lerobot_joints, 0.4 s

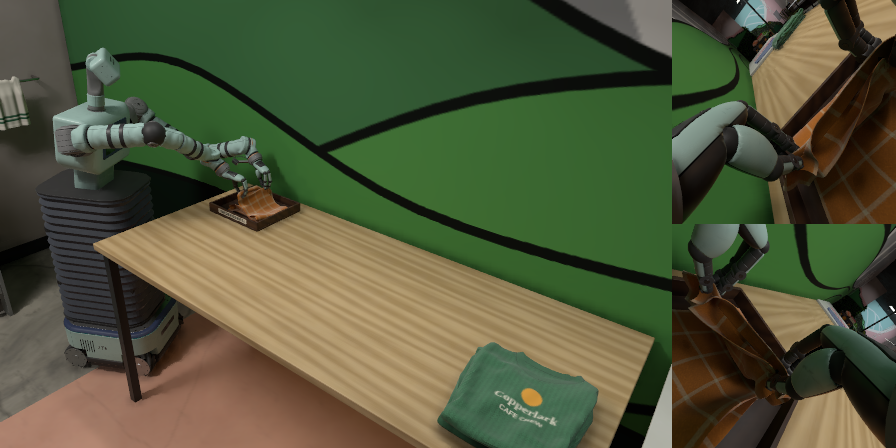R joints 109 17 -114 71 -143 70 -88, 637 12 95, 22 -5 -97, 95 -20 23, 0, tips 14 33 105, 17 46 104, 5 43 106. L joints 59 14 -3 60 56 -71 -3, 706 120 93, 19 -13 -97, -81 54 -23, 0, tips 13 -29 105, 18 -41 105, 3 -38 105. Torso joints 229. Base. Camera 1323 -1960 1020, -13 88 -45, 99 16 3
{"right_j1.pos": 108.9, "right_j2.pos": 17.2, "right_j3.pos": -114.4, "right_j4.pos": 71.4, "right_j5.pos": -143.0, "right_j6.pos": 69.9, "right_j7.pos": -88.0, "right_grip.pos": 0, "right_thumb_x.pos": 13.8, "right_thumb_y.pos": 32.5, "right_thumb_z.pos": 104.9, "right_index_x.pos": 16.9, "right_index_y.pos": 46.1, "right_index_z.pos": 103.8, "right_middle_x.pos": 4.6, "right_middle_y.pos": 43.2, "right_middle_z.pos": 106.2, "left_j1.pos": 58.8, "left_j2.pos": 14.1, "left_j3.pos": -3.3, "left_j4.pos": 60.0, "left_j5.pos": 56.0, "left_j6.pos": -71.3, "left_j7.pos": -2.5, "left_grip.pos": 0, "left_thumb_x.pos": 13.3, "left_thumb_y.pos": -28.7, "left_thumb_z.pos": 104.6, "left_index_x.pos": 18.3, "left_index_y.pos": -40.7, "left_index_z.pos": 105.0, "left_middle_x.pos": 3.4, "left_middle_y.pos": -38.5, "left_middle_z.pos": 105.2, "t1.pos": 229.1, "forward.pos": 0.0, "left.pos": 0.0, "turn_left.pos": 0.0}

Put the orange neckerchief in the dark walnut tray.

{"right_j1.pos": 108.6, "right_j2.pos": 17.3, "right_j3.pos": -114.0, "right_j4.pos": 71.4, "right_j5.pos": -142.1, "right_j6.pos": 69.5, "right_j7.pos": -88.8, "right_grip.pos": 0, "right_thumb_x.pos": 15.5, "right_thumb_y.pos": 54.7, "right_thumb_z.pos": 95.1, "right_index_x.pos": 16.7, "right_index_y.pos": 37.1, "right_index_z.pos": 99.9, "right_middle_x.pos": 4.3, "right_middle_y.pos": 34.0, "right_middle_z.pos": 101.5, "left_j1.pos": 58.8, "left_j2.pos": 14.2, "left_j3.pos": -3.5, "left_j4.pos": 60.0, "left_j5.pos": 56.0, "left_j6.pos": -72.4, "left_j7.pos": -1.8, "left_grip.pos": 0, "left_thumb_x.pos": 15.4, "left_thumb_y.pos": -51.2, "left_thumb_z.pos": 95.5, "left_index_x.pos": 15.9, "left_index_y.pos": -26.0, "left_index_z.pos": 97.4, "left_middle_x.pos": 4.1, "left_middle_y.pos": -31.8, "left_middle_z.pos": 101.3, "t1.pos": 229.2, "forward.pos": 0.1, "left.pos": -0.1, "turn_left.pos": 0.0}
